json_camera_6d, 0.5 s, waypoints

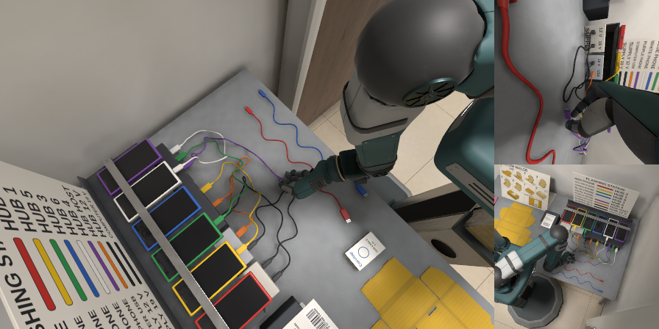R 107 37 715, -50 -20 85, -67 70 -23, 1, tips 15 35 124, 16 59 125, 7 44 74. Base. Camera 719, -5 -31 -95
{"arm": {"position": [0.107, 0.037, 0.715], "rotation": [0.548, 0.685, 0.480, -0.674, 0.702, -0.232], "gripper": 0.001, "thumb": [0.015, 0.035, 0.124], "index": [0.016, 0.059, 0.125], "middle": [0.007, 0.044, 0.074]}, "base": [0.000, 0.000, 0.000]}

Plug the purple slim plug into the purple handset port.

{"arm": {"position": [0.102, 0.044, 0.717], "rotation": [0.555, 0.677, 0.484, -0.662, 0.711, -0.235], "gripper": 0.002, "thumb": [0.015, 0.035, 0.124], "index": [0.016, 0.059, 0.125], "middle": [0.007, 0.043, 0.074]}, "base": [0.000, 0.000, 0.000]}
